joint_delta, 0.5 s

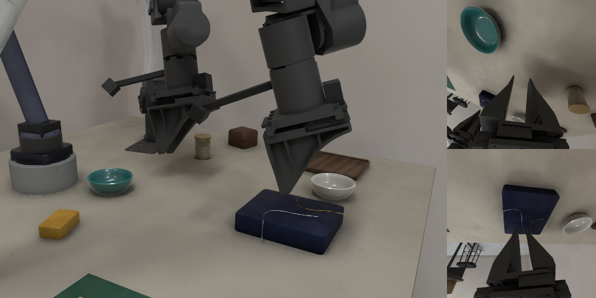R joints 41 31 77 58 100 32, 391 -22 66, 30 2 -95, -12 99 -1, 15. L joints 53 -23 140 44 91 52, 165 106 51, 21 -26 -94, 5 97 -25, 28. Camera 462 -525 267, -28 91 -30, 95 30 3

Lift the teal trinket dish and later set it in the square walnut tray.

R500501499501501498500 L580544468475451386500
